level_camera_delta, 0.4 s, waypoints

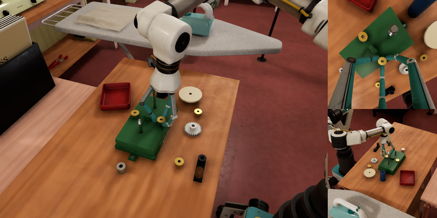R -13 537 497, -9 100 3, 99 9 4, 22, tips 0 -17 199, 15 9 200, -15 8 199. Camera 598, -1 70 71, 100 1 0

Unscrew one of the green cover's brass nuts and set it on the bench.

R500499500511388497485t500514495i481487492m520491493
